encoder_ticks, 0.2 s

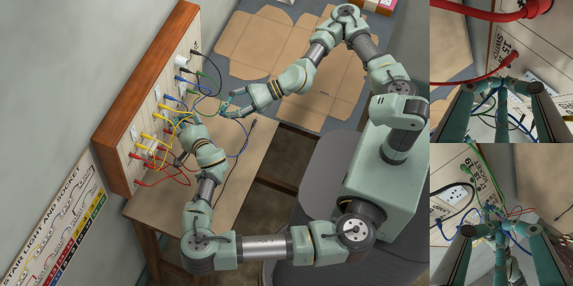R joints 73 54 -86 137 31 -54 -32, 503 -82 228, 70 61 -37, -71 60 -37, 7, tips 0 -12 147, 10 4 143, -10 4 144. L joints 88 33 -102 111 28 -46 -24, 619 -5 217, 71 -58 -40, 70 59 40, 8, tips 0 14 147, 10 -3 144, -11 -3 144. Torso joints 365. Base. Camera 155 766 1660, 20 -45 -87, -91 -41 0
2880,2668,1067,3611,2402,1436,1679,7,0,-12,147,10,4,143,-10,4,144,3049,2425,890,3307,2372,1528,1770,8,0,14,147,10,-3,144,-11,-3,144,365,0,0,2048

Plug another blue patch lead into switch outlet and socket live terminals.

2945,2666,1040,3657,2497,1345,1668,0,0,-13,147,0,2,139,-1,3,140,3049,2425,890,3307,2373,1528,1770,0,0,13,147,1,-2,139,0,-2,139,365,0,0,2048
